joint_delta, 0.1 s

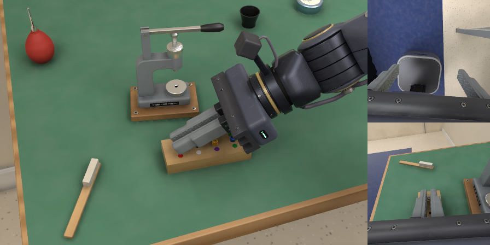R joints -47 -32 -102 121 54 25 -128, 354 -488 39, 87 8 -48, 9 -100 0, 6. L joints -43 41 -3 74 -13 79 45, 440 -71 135, 0 0 -100, 0 -100 0, 110. Torso joints 378. Camera 398 -51 555, -7 -67 -74, -99 12 -2

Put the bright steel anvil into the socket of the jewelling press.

R512515511498501511511494
